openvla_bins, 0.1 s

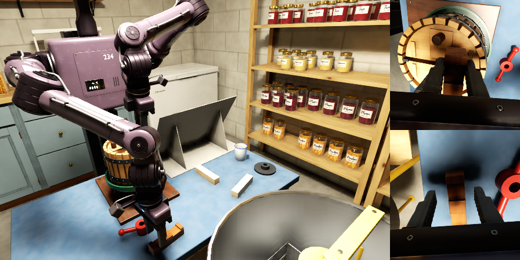R -109 292 642, 5 91 42, -68 -27 68, 52. L -178 -10 765, -7 82 56, 59 49 -64, 27. Base. Camera 584, -5 -91 -41

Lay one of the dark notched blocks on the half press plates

128 134 132 128 128 128 121 128 133 130 128 128 128 0 128 128 128
